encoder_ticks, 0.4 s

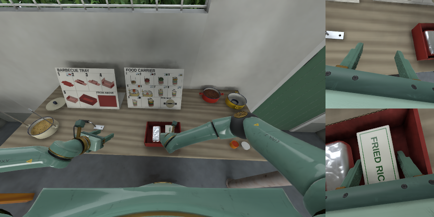R joints 63 11 -119 88 40 -81 -43, 425 -44 23, 58 -2 -82, -2 -100 1, 72. L joints 74 78 -124 131 0 -49 -74, 366 301 159, 68 -18 -71, -27 -96 -1, 68. Torso joints 412. Base. Head 0 52. Camera 118 0 682, 62 0 -78, 0 -100 0
2760,2178,693,3050,2500,1128,1557,72,2886,2935,636,3537,2046,1491,1206,68,412,0,0,2048,2048,2634

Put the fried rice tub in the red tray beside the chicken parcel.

2797,2208,718,3138,2550,1062,1563,72,2886,2935,636,3537,2046,1491,1206,68,412,0,0,2048,2049,2634
